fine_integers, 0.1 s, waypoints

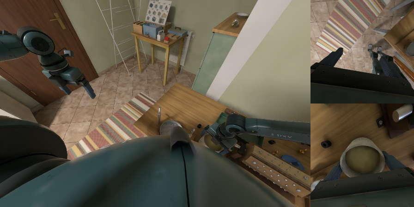R 336 -249 62, -2 1 -100, -69 -73 1, 110. L 349 394 302, 0 0 -100, 0 -100 0, 110. Base. Camera 103 14 628, 61 12 -79, 19 -98 0
33625,-24912,6227,29178,-11612,-273,11000,34867,39442,30166,31413,17,4,11000,0,0,0

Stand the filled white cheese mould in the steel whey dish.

33651,-24970,5621,29200,-11604,-227,11000,34867,39434,30198,31412,18,5,11000,10,20,4
